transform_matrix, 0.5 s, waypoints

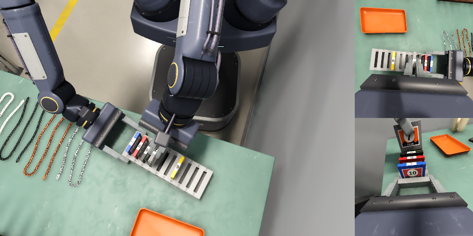R 537 -147 819, 33 83 -45, 93 -37 0, 77. L 563 -72 911, 42 -29 -86, -37 -92 14, 7. Camera 686 -2 1501, -33 -5 -94, -13 99 -1
right matrix: 0.173 0.927 0.332 0.537 0.420 -0.374 0.827 -0.147 0.891 -0.003 -0.454 0.819; gripper: 0.077
left matrix: 0.832 -0.366 0.417 0.563 -0.257 -0.920 -0.295 -0.072 0.492 0.138 -0.860 0.911; gripper: 0.007

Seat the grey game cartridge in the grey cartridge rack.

right matrix: 0.174 0.927 0.332 0.537 0.419 -0.375 0.827 -0.147 0.891 -0.005 -0.454 0.819; gripper: 0.067
left matrix: 0.831 -0.366 0.418 0.563 -0.257 -0.920 -0.295 -0.072 0.493 0.138 -0.859 0.896; gripper: 0.000
